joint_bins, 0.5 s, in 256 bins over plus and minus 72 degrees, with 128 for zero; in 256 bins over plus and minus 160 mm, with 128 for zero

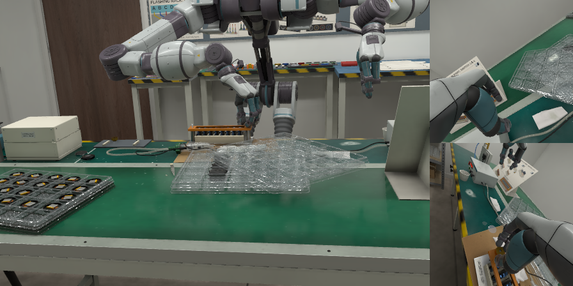R joints 87 37 -85 129 42 -64 38, 499 79 86, -1 0 -100, 55 83 -1, 16, tips 22 40 153, 34 78 154, 9 75 154. L joints 64 95 -48 127 55 -54 57, 579 480 208, 1 0 -100, -98 -17 -1, 30, tips 22 -23 153, 22 -93 155, 9 -54 92. Torso joints 440. Base. Camera 1962 519 441, -90 -35 -27, -34 94 -6

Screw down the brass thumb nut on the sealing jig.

123 125 130 131 114 113 151 39 128 125 128 128 131 129 128 130 129 128 128 128 128 128 128 128 64 128 128 128 128 128 128 128 128 128 129 128 128 128
